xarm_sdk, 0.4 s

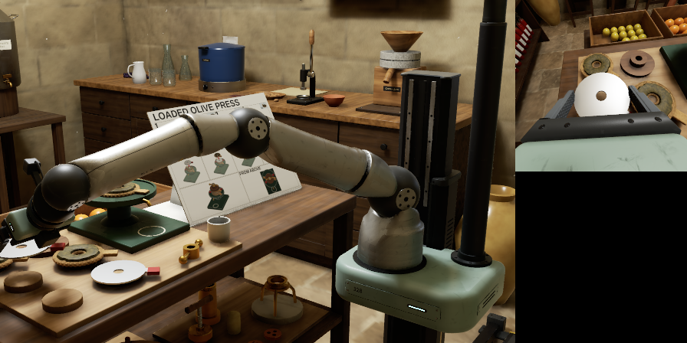R 675 -449 97, -3 -76 -64, -100 4 0, 100. Base. Camera 1259 577 548, -76 -59 -28, -62 79 -1
arm.set_servo_cartesian([674.6, -448.9, 96.7, 180.0, -49.9, -92.5])
arm.set_gripper_position(773)
base.move(0.0, 0.0, 0.0)

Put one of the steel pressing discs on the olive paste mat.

arm.set_servo_cartesian([602.0, -468.8, 157.7, 180.0, -50.0, -90.3])
arm.set_gripper_position(696)
